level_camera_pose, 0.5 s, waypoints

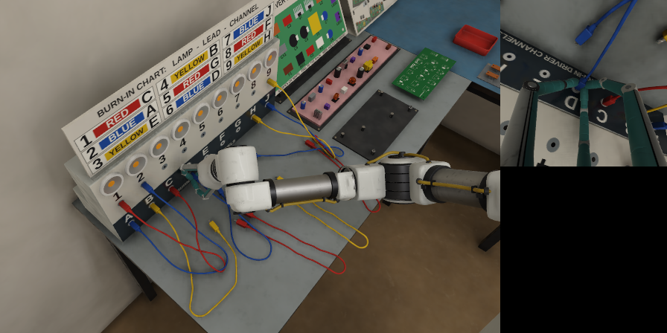R -147 904 598, -44 80 41, -68 0 -73, 7, tips 0 -16 199, 6 4 197, -5 4 197. Base. Camera 957, 1 82 58, 100 -1 0
R463726399456580541432500427007t500500500i500500500m500500500 B500500500

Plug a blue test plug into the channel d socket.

R460725402448571547432499427035t500537483i480474485m517474486
